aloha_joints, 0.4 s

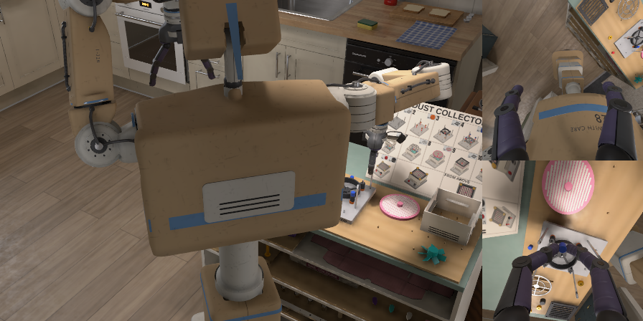R joints 80 70 -103 87 -67 -2 -42, 327 -512 140, 0 1 -100, -86 52 0, 8, tips 0 -13 146, 0 12 147. L joints 158 2 -108 93 -70 67 -88, 275 72 558, 0 0 -100, 0 -100 0, 126, tips 0 75 146, 0 -74 147. Torso joints 702. Base. Camera -966 200 1148, 81 -18 -56, -23 -97 -2
[2.755, 0.040, -1.890, 1.625, -1.225, 1.166, -1.542, 1.00, 0.000, 0.075, 0.146, 0.000, -0.074, 0.147, 1.390, 1.219, -1.797, 1.523, -1.170, -0.041, -0.725, 0.07, 0.000, -0.013, 0.146, 0.000, 0.012, 0.147, 0.702, 0.000, 0.000, 0.000]

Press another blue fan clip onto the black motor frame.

[2.756, 0.039, -1.887, 1.625, -1.226, 1.167, -1.540, 1.00, 0.000, 0.075, 0.146, 0.000, -0.074, 0.147, 1.369, 1.084, -1.795, 1.338, -1.155, 0.001, -0.807, 0.00, 0.000, -0.007, 0.144, 0.000, 0.004, 0.143, 0.702, 0.000, 0.000, 0.000]
